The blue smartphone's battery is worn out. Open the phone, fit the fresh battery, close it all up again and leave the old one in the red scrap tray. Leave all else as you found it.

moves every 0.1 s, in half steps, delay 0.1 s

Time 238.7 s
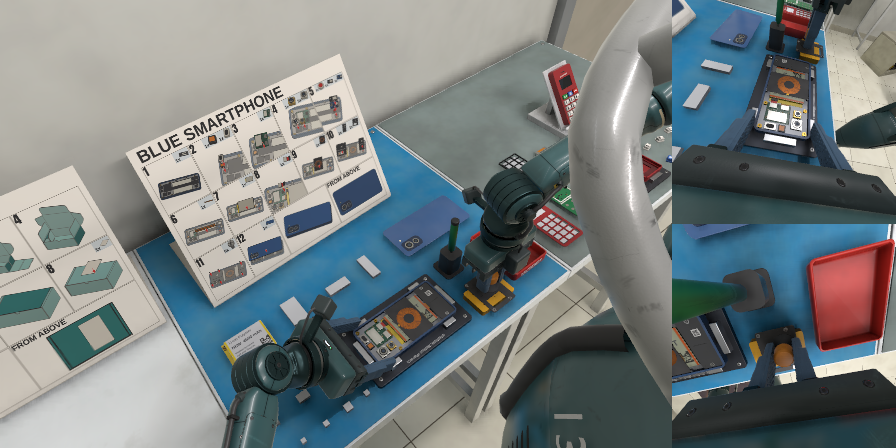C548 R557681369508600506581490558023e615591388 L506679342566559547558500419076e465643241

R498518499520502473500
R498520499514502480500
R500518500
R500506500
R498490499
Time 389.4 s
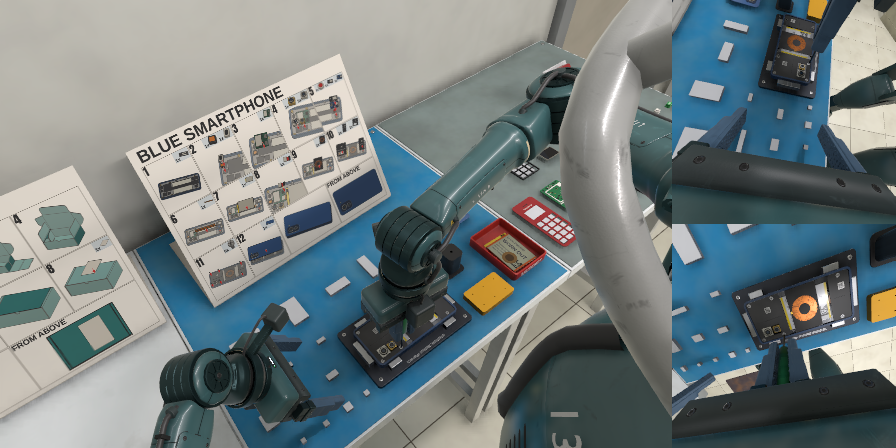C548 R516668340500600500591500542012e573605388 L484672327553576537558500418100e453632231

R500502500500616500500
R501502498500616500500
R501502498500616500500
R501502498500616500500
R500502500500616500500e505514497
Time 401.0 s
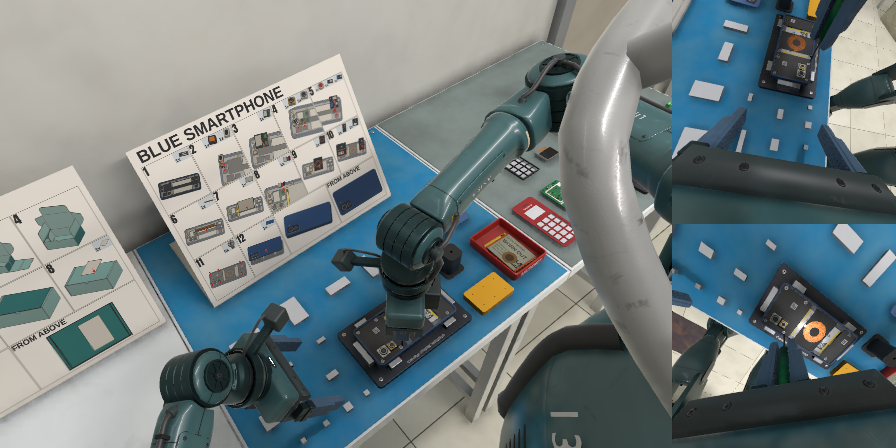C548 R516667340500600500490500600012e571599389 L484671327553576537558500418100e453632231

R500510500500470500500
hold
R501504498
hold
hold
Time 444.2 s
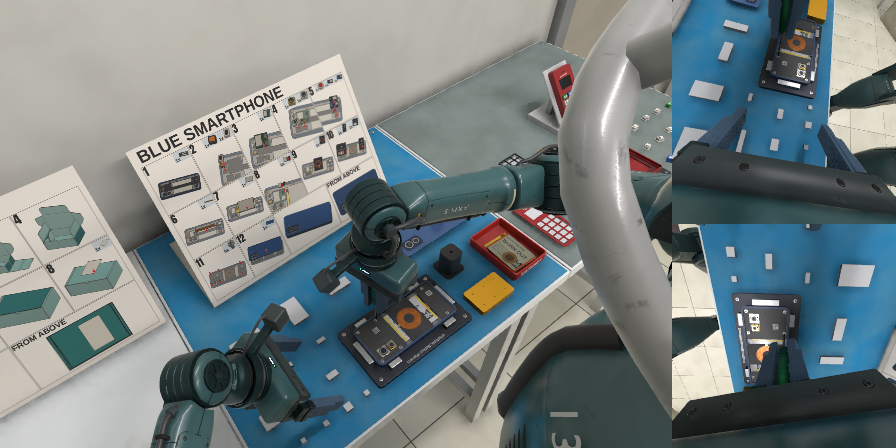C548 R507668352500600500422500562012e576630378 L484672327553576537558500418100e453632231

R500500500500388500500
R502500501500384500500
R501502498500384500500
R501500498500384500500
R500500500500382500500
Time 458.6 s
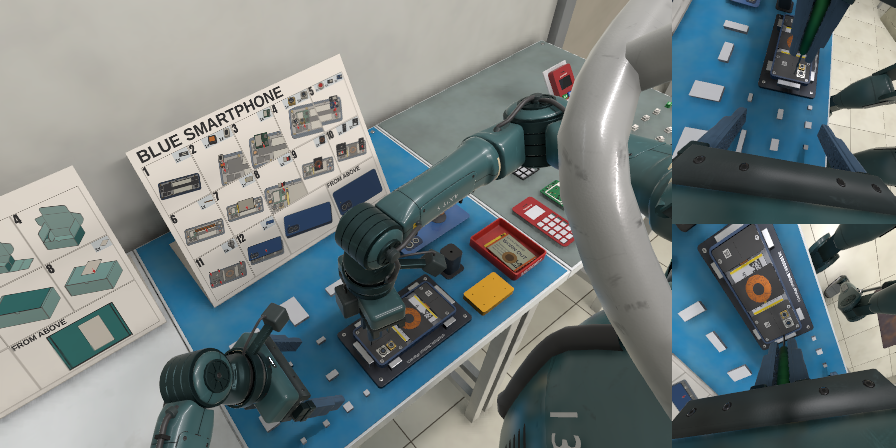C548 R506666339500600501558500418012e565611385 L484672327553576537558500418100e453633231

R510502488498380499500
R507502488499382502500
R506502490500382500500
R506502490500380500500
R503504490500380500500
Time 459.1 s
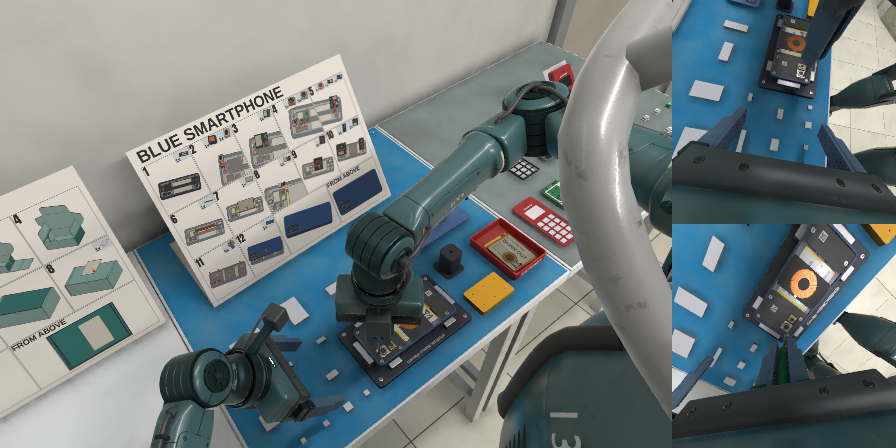C548 R508666336500600500600500502012e564607385 L484672327553576537558500418100e453633231

R502504494500380500500
R501504496498380499500
R500502497498380499500e490474502
R498500499500382500500
R498500499500382500500
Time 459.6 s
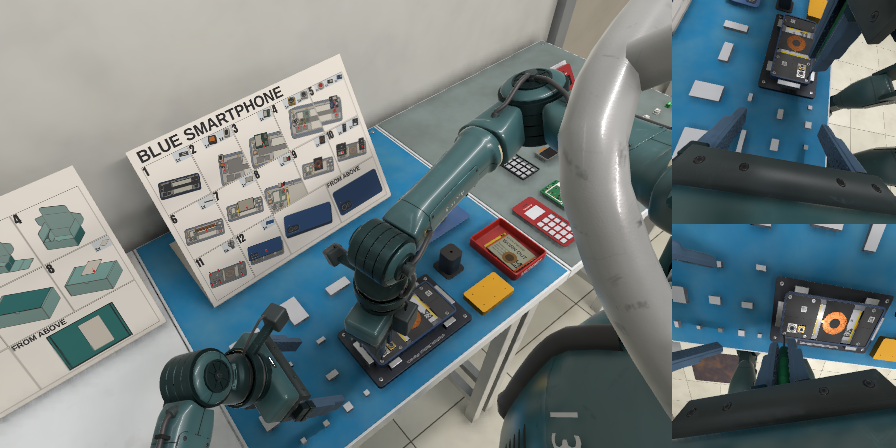C548 R508667334500600500534500594012e561601386 L484671327553576537558500418100e453632231

R498504499500388500500
R498508499500428500500
R500512500500472500500
R502510501
R503506500
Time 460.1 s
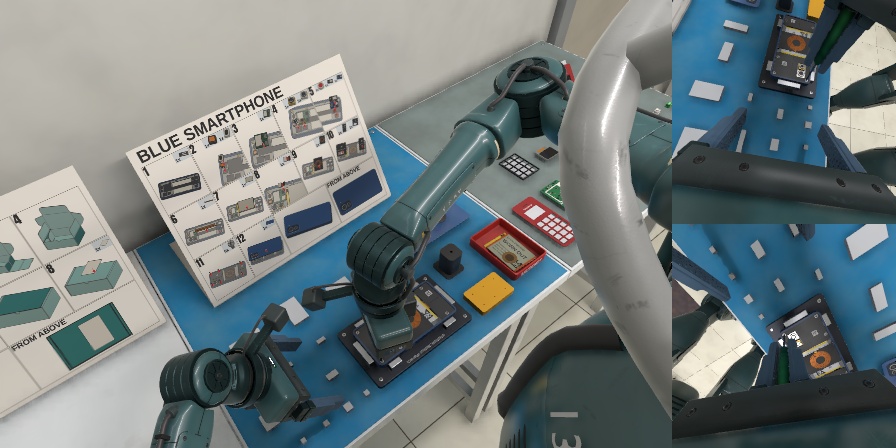C548 R507668334500600500471500596012e560599386 L484672327553576537558500418100e453632231

hold
hold
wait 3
R503498500
R503492500
R501492498
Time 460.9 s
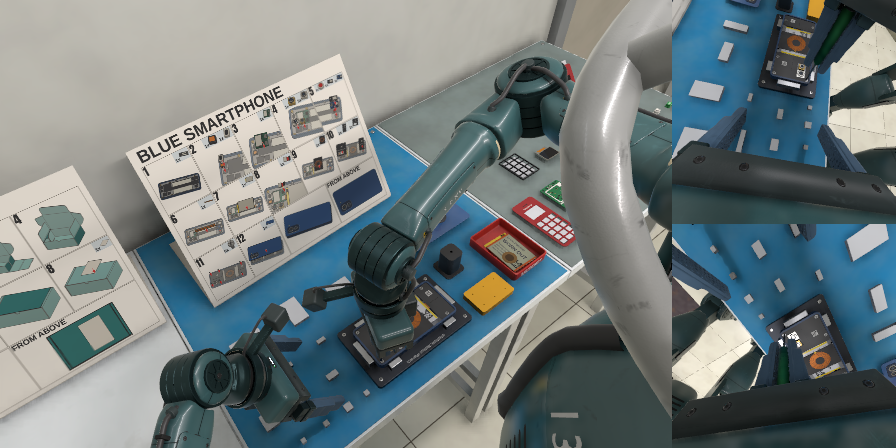C548 R508668334500600500471500596012e560599386 L484672327553576537558500418100e453632231

R501496498
R500506500
R502512501
R500510500
hold
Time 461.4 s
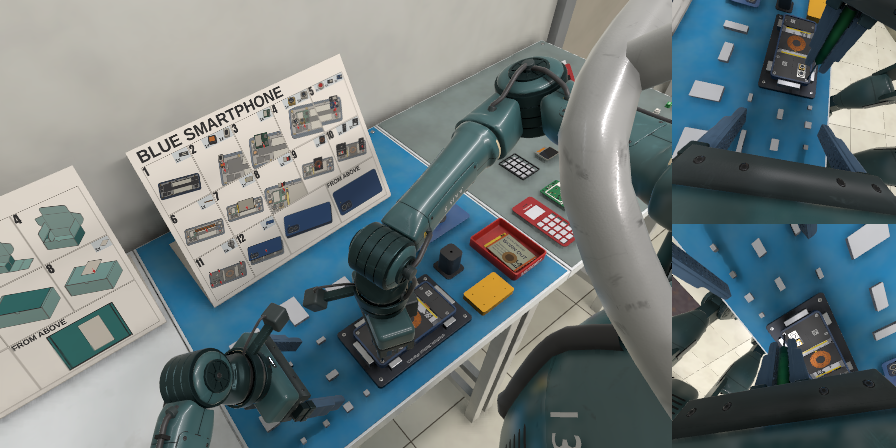C548 R508668334500600500471500596012e561599386 L484671327553576537558500418100e453632231

hold
R500504500500500500500
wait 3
R499506502500548500500
R499508502500596500500
R500508503500618500500
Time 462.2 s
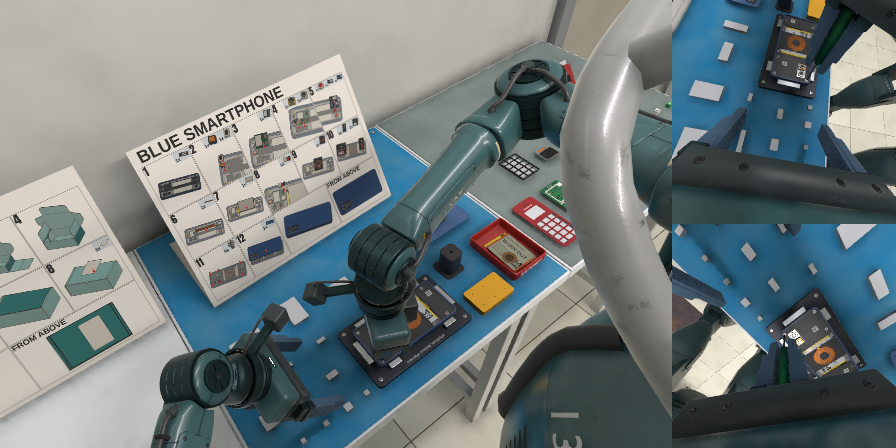C548 R508668334501600500503500600012e561601386 L484671327553576537558500418100e453632231

R500508503502620501500
R502508501502620501500
R500508500502620501500
R500508500499620502500
R500508500499620502500
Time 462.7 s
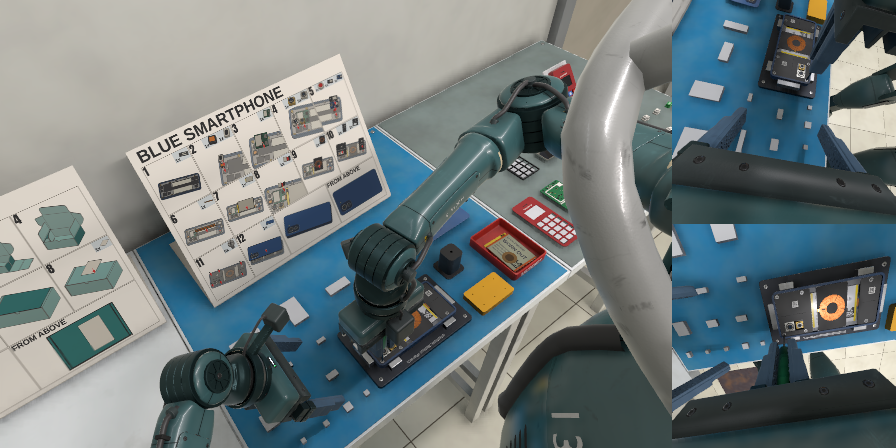C548 R508668334501600501584499554012e562605385 L484671327553576537558500418100e453632231

R500508500499620502500
R500508500500620500500
R501508498500622500500
R501508498502620501500
R501508498500620503500
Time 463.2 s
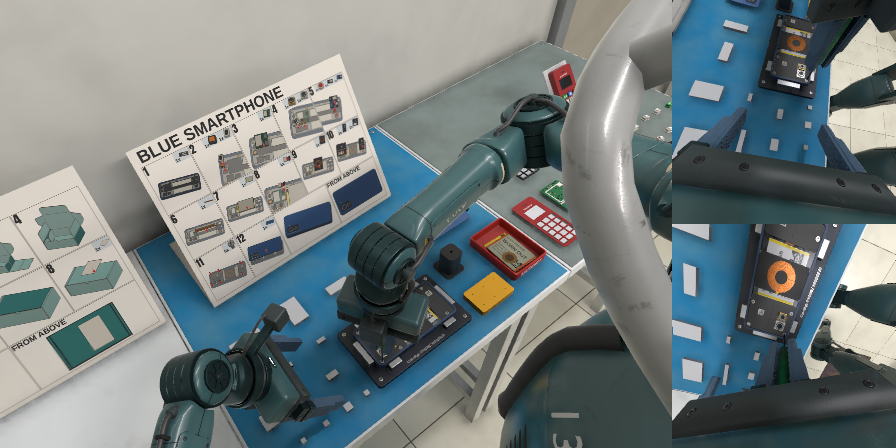C548 R509668334501600501582500442012e565613384 L484671327553576537558500418100e453632231

R501510498499620502500
R498508499499620502500
R500508497500620500500e505524491
R500508497500620500500
R498508499500622500500
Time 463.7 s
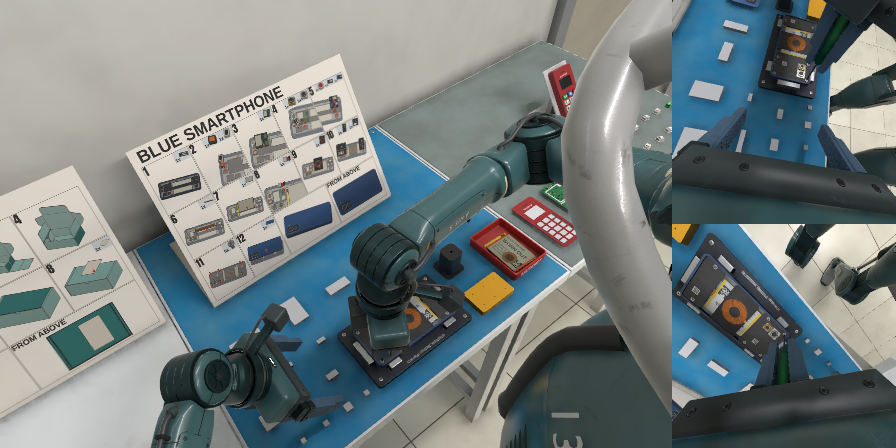C548 R509668334500600500499500400012e566618382 L484672327553576537558500418100e453632231

R498508499500622500500
R498508499500620500500
R498508499500620503500
R498508499500620503500e506516492
R498508499500620500500e502510494
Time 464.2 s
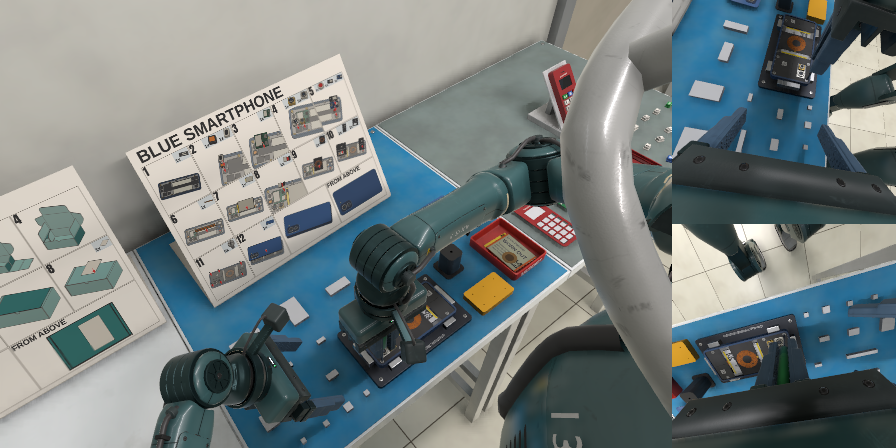C548 R509668334500600501411500454012e567626378 L484671327553576537558500418100e453632231

R498508499498618499500
R498508499500602500500
R500508500500578500500
R500508500499546502500
hold
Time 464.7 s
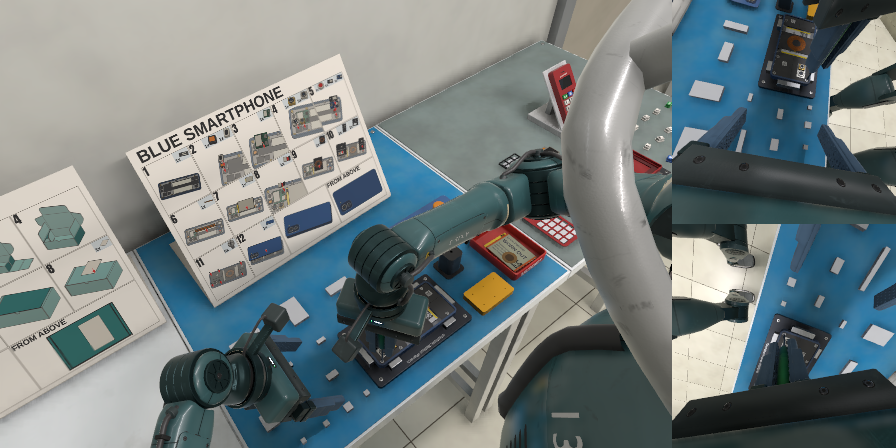C548 R508668334500600501408500540012e568630375 L484671327553576537558500418100e453632231

hold
hold
R500498500
R500490500500492500500
R500490500500452500500e490466521
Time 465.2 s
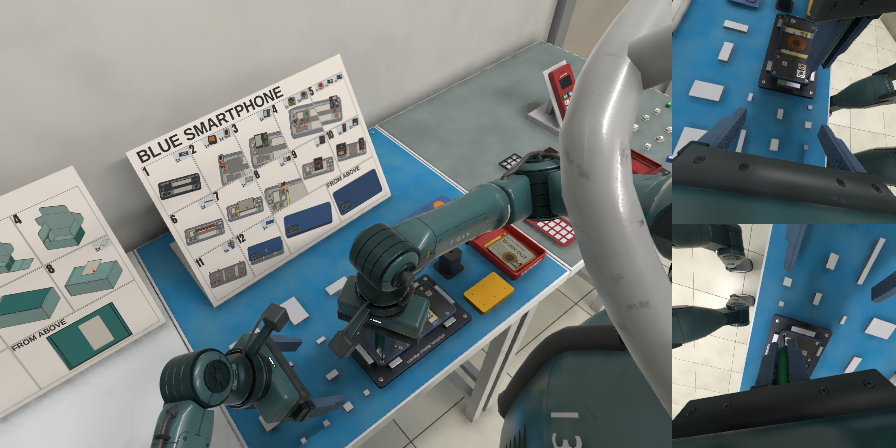C548 R508668334500600500409500541012e568630375 L484672327553576537558500418100e453632231

R501494498500408500500e488448529
R502498501498386499500
R500500500498380499500
R500500500500380500500
R503500500500382500500
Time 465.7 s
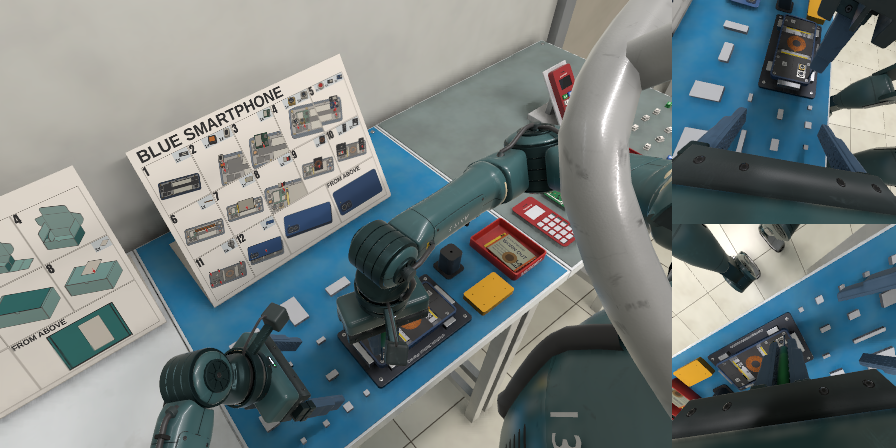C548 R508667333500600500410500456012e566621380 L484671327553576537558500418100e453632231

R502500501500382500500
R502500501500380500500
R500500500500380500500
R500498500500380500500
R499498502500380500500
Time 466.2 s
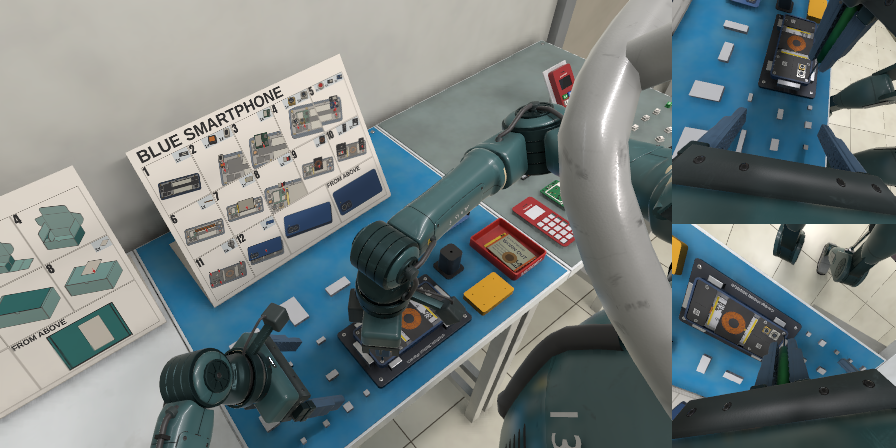C548 R509667334500600501507501400012e565613384 L484672327553576537558500418100e453632231

R499500502498380499500
R499500502498380499500
R500500500500382500500
R500500500500380500500
R500500500500380500500
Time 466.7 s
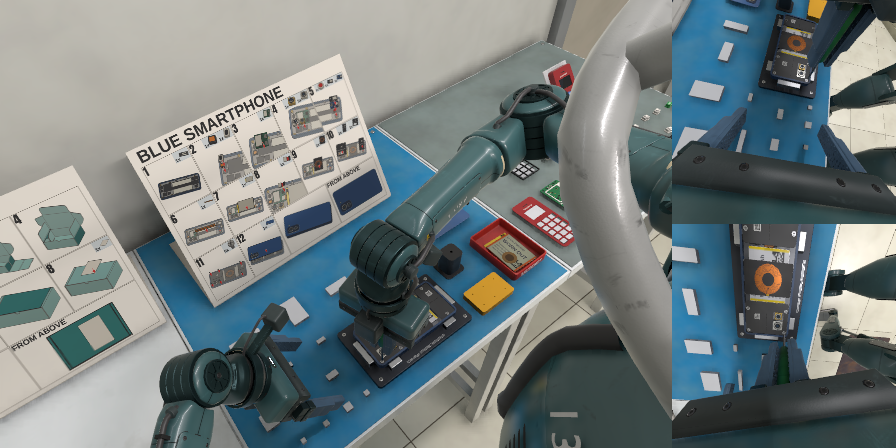C548 R509667334500600500592500460012e563607385 L484672327553576537558500418100e453632231

R499500502500380500500
R499500502498380499500
R497500500498380499500
R498504499500388500500
R498508499500428500500
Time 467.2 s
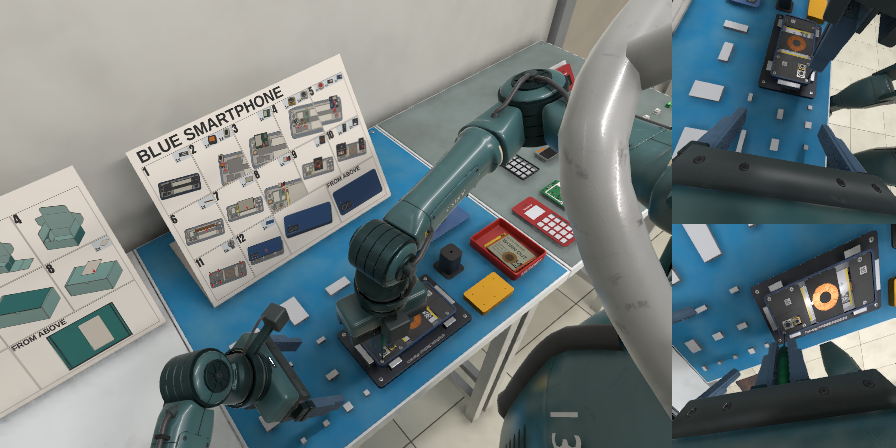C548 R508667334500600500584500554012e562603386 L484672327553576537558500418100e453632231

R500510500
R500508500500496500500
hold
hold
hold
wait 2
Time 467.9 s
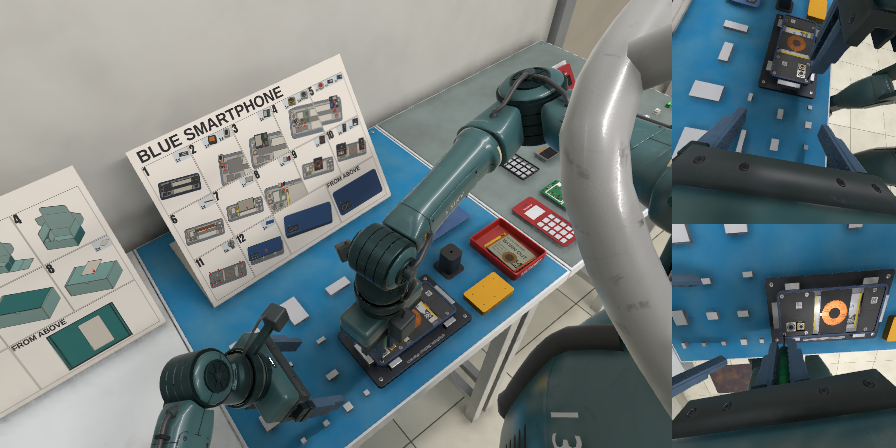C548 R508668334500600500571500571012e561603386 L484672327553576537558500418100e453632231

hold
R501496498
R503490500
hold
R500498500
R500506500
R500512500
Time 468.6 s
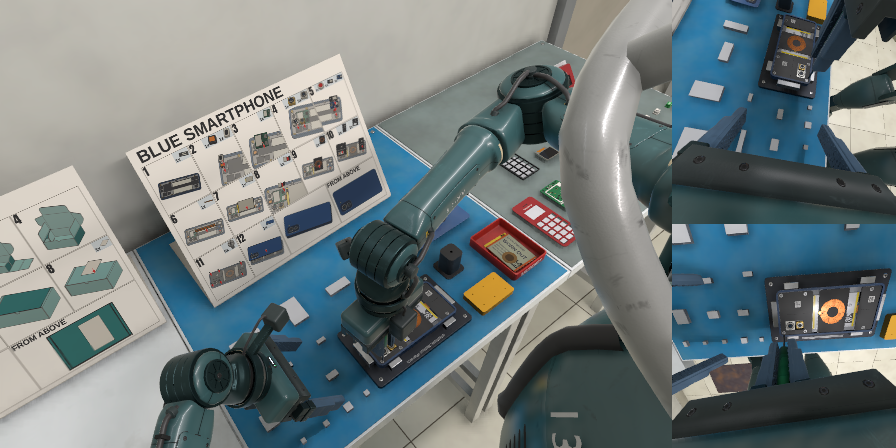C548 R508667334500600500571500571012e562602386 L484672327553576537558500418100e453632231

hold
R498504499
hold
hold
R499504502
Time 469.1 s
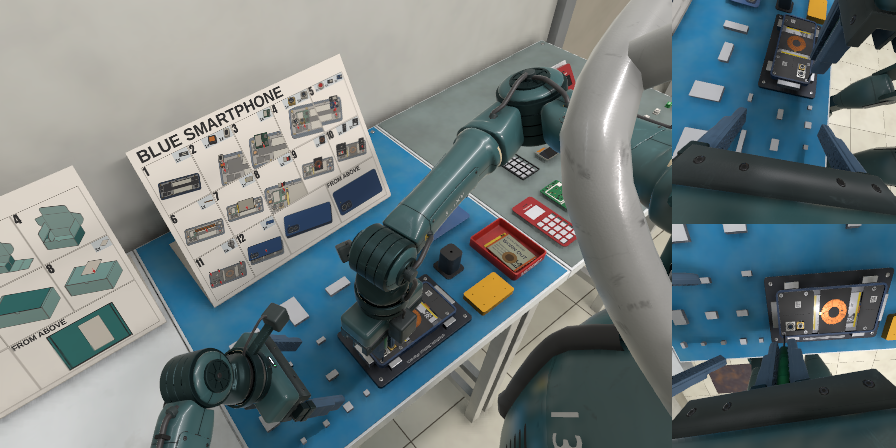C548 R508668334501600500571499571012e561603386 L484672327553577537558500418100e453632231

hold
hold
R500496500
R500490500
R499492502
R499500502
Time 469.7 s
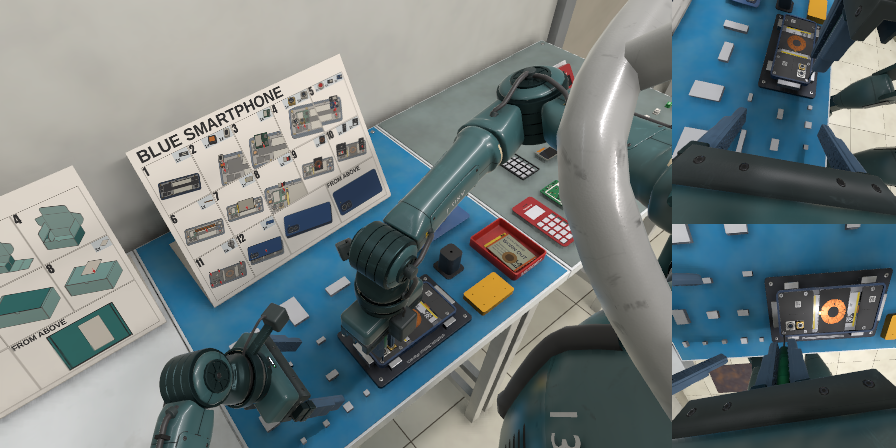C548 R508667334500600500571500571012e562602386 L484672327553576537558500418100e453633231

R500508500
R500510500
R500508500
hold
hold
hold
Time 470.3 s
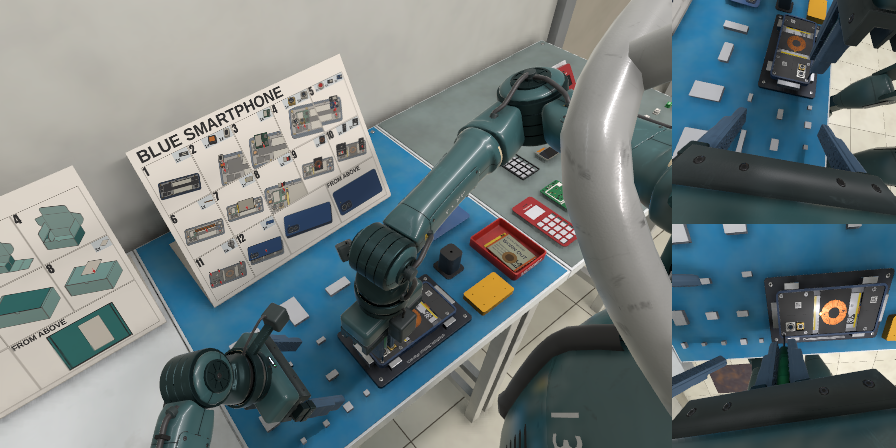C548 R508668334500600500571500571012e562603386 L484672327553576537558500418100e453632231

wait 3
R500506500500546500500
R502508501500590500500
R502508501500612500500
R503510500500614500500
R503510500500616500500
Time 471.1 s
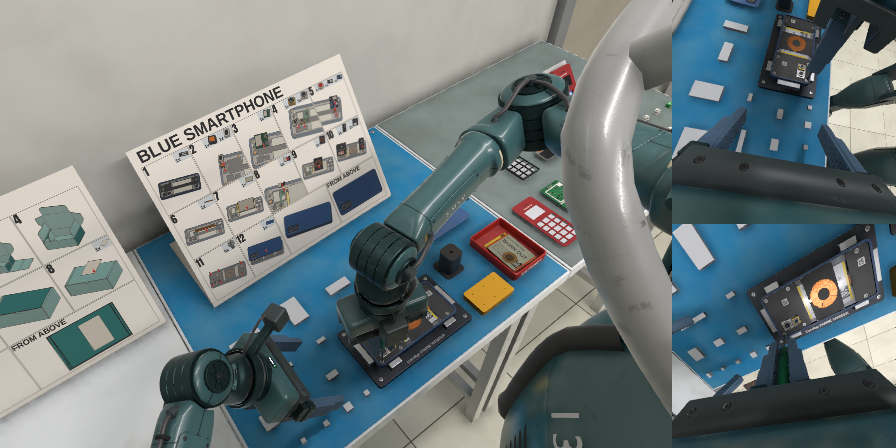C548 R508668334500600500596500527012e563605385 L484671327553576537558500418100e453632231

R503510500500616500500
R503510500500616500500
R503510500500616500500
R500510500500614500500
R500510500500614500500
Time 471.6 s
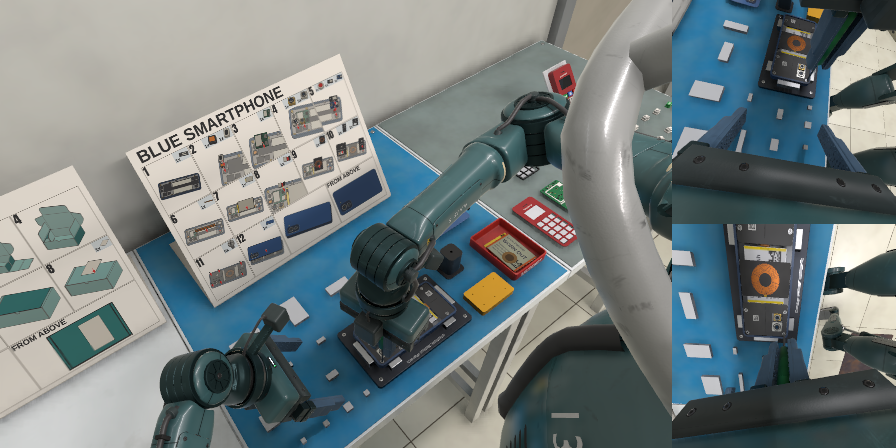C548 R509668334500600500572500431012e564612384 L484672327553576537558500418100e453632231

R500510500500614500500
R501510498500614500500
R501510498500616500500
R501510498500616500500
R500510500500616500500
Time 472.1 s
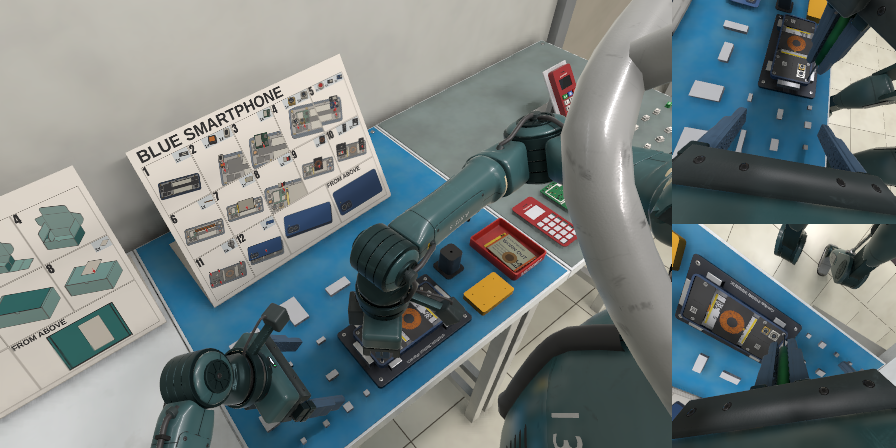C548 R509668334500600500479500402012e566618382 L484671327553576537558500418100e453632231

R500510500500614500500
R499510502500616500500
R500510500500614500500
R499508502500616500500e504514493
R500508500500612500500e501504498
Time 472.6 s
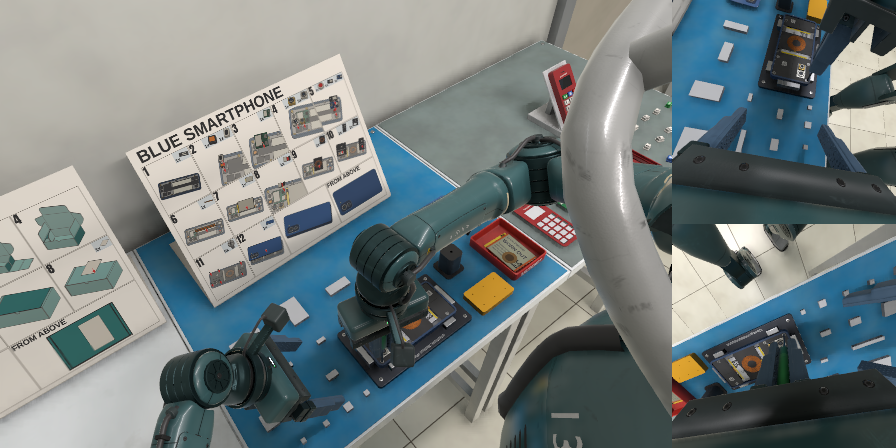C548 R508668333500600500405500468012e568626378 L484671327553576537558500418100e453632231

R500508503500598500500e504508495
R502508501500576500500e505516491
R502508501500544500500
hold
hold
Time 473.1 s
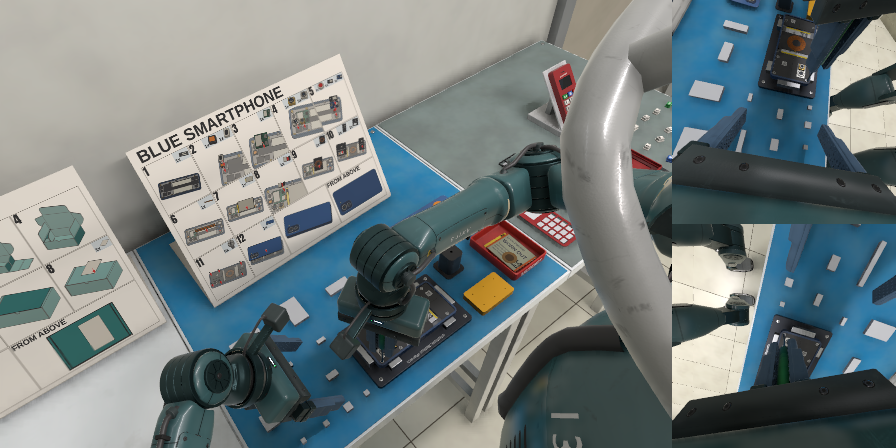C548 R508668333500600500409500541012e568628377 L484672327553576537558500418100e453633231

hold
R502498501
R502490501501494498500
R502488501501454498500
R503492500500412500500
R505496504500390500500
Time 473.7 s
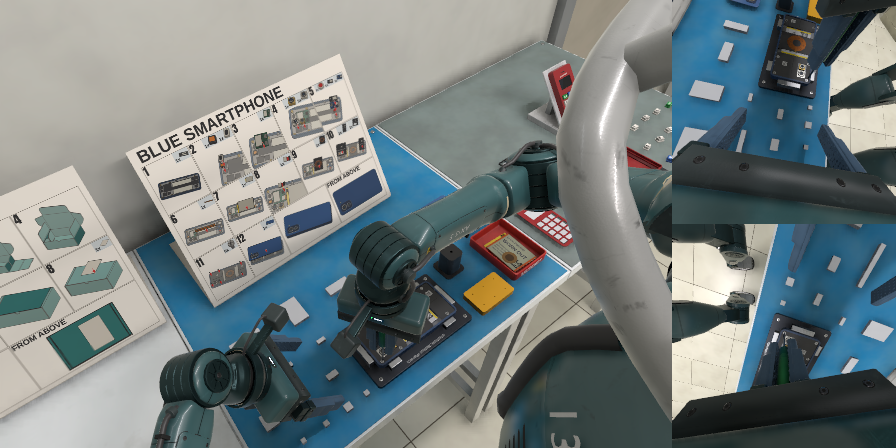C548 R508667334500600501405500530012e567627378 L484672327553576537558500418100e453633231

R506496505500386500500
R506496505498386499500
R506498505498386499500
R508498506500384500500
R510498506500384500500
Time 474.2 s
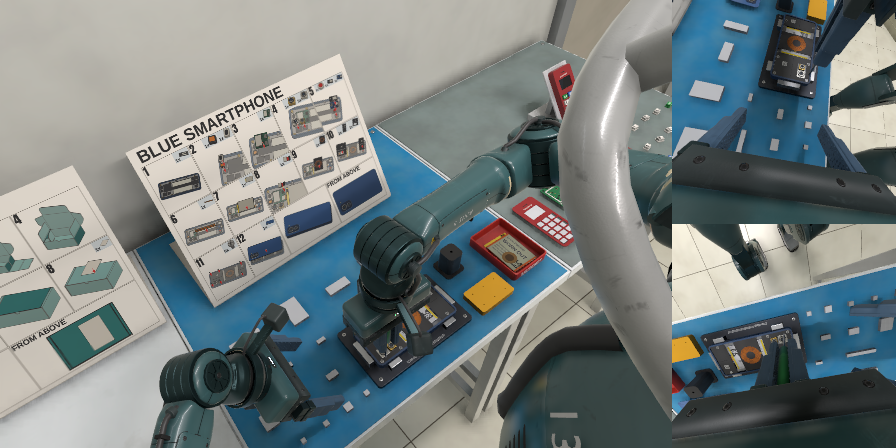C548 R510666335500600500425500434012e568619382 L484671327553576537558500418100e453633231

R510498506500386500500
R508500506500386500500
R508500509500384500500
R508500509498384499500
R509500508498384499500
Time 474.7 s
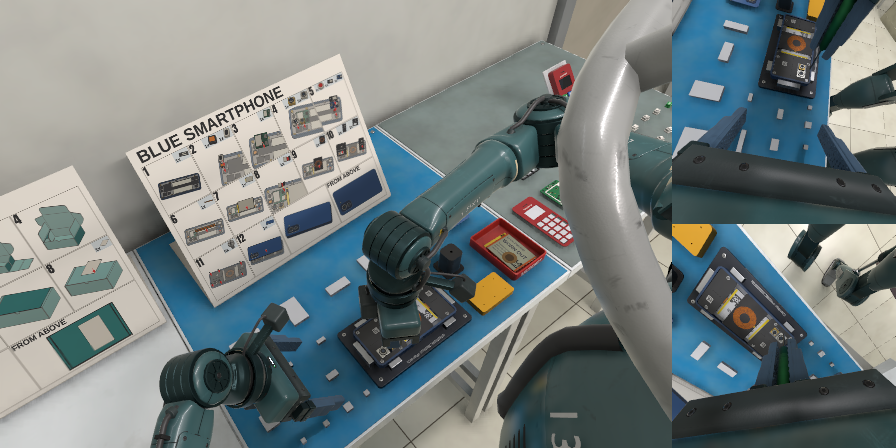C548 R513666337500600501520501402012e569612385 L484672327553576537558500418100e453633231

R509500508500384500500
R508500506500384500500e505472509
R508500506500386500500
R506502505500386500500
R506502505500384500500
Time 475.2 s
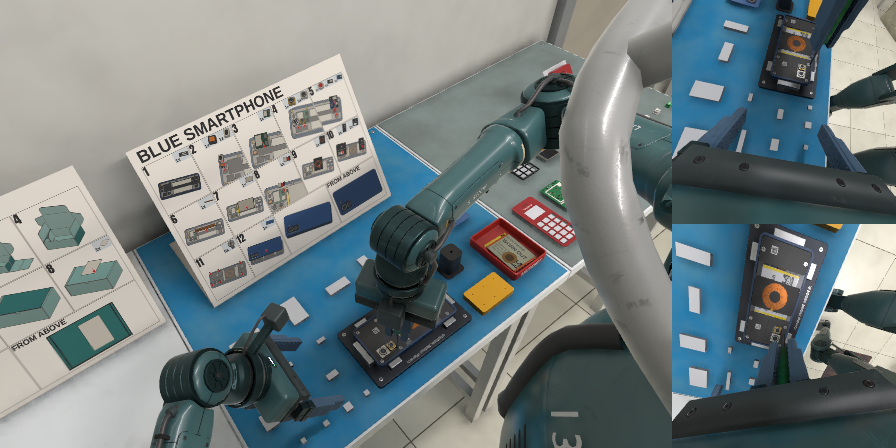C548 R515666339500600500595500468012e571606388 L484671327553576537558500418100e453632231

R505502504498384499500
R503502505500384500500
R503504503500386500500
R503504500500386500500
R501502498501384498500
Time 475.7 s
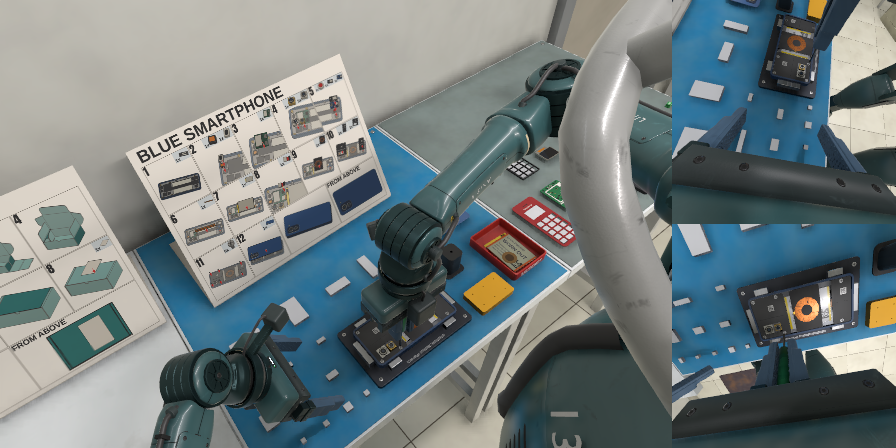C548 R516667340500600500575500566012e572602389 L484672327553576537558500418100e453632231

R498500499500384500500e489478501
R498502499500386500500
R500504500500392500500
R500508500500430500500
R500510500
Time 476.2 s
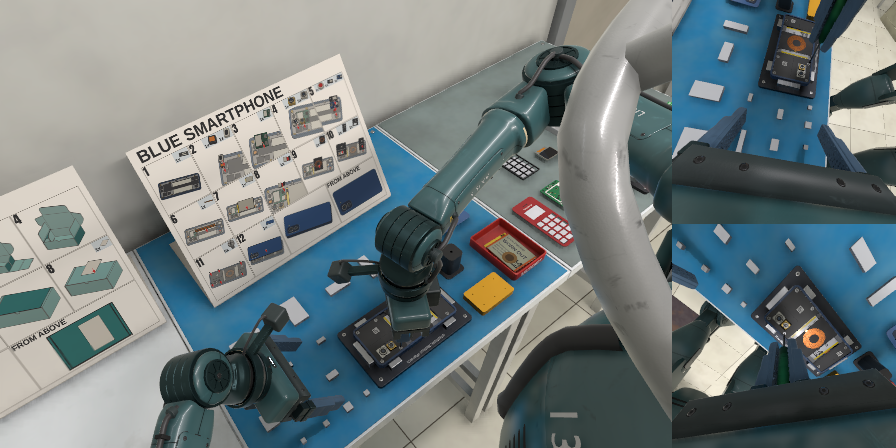C548 R516668339500600500475500597012e570597389 L484672327553576537558500418100e453633231

R500508500500496500500
hold
hold
hold
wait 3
R500506500500548500500
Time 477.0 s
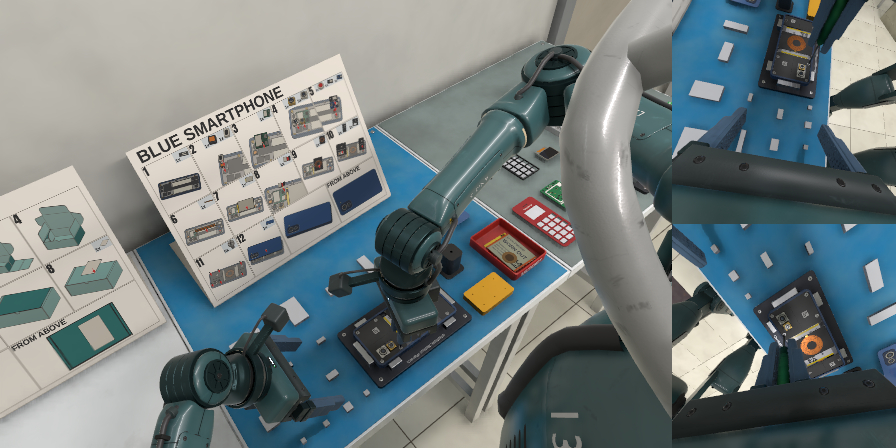C548 R516668339500600500470500596012e570598389 L484672327553576537558500418100e453633231

R500508500500596500500
R500508500500620500500
R500508500500622500500
R502508501500622500500
R502508501499622502500e510518498
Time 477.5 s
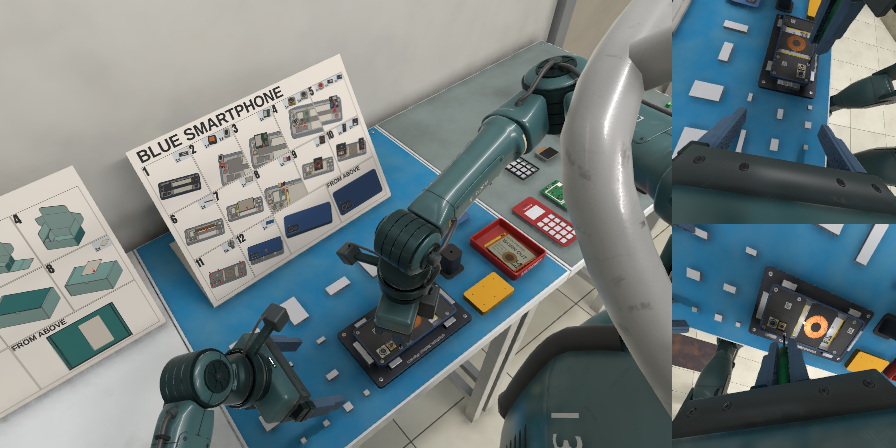C548 R516668340500600501553499585012e571603389 L484672327553576537558500418100e453633231

R502508501499622502500
R502506501500622500500
R502508501500622500500
R503508500500622500500
R503508500500622500500
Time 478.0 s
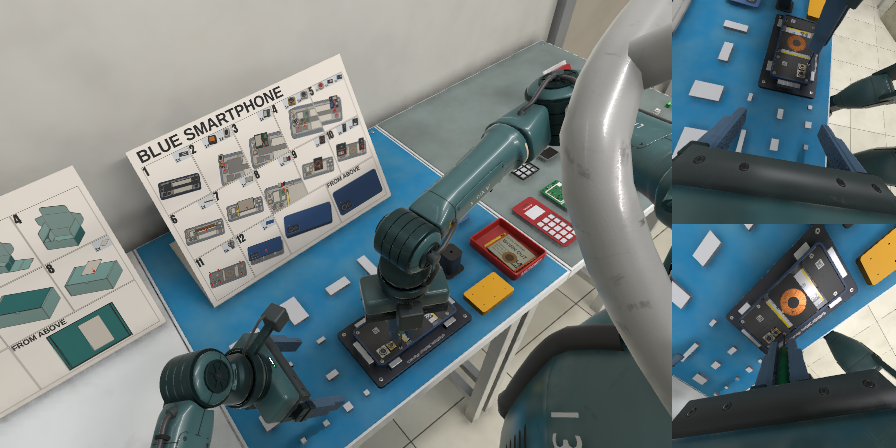C548 R516668340500600500600500503012e572606388 L484672327553576537558500418100e453632231

R503508500500624500500
R503508500500624500500
R503508500500622500500
R503508500500622500500e507518495
R502508501500622500500e505518494
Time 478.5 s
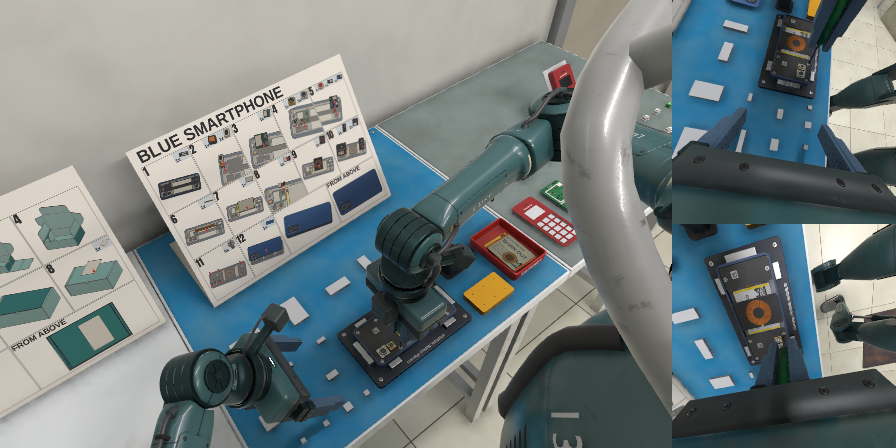C548 R516668340500600500549500413012e575612387 L484672327553576537558500418100e453632231

R502508501500622500500
R500508500500622500500
R501508498500622500500
R500508497500622500500
R498508499500622500500
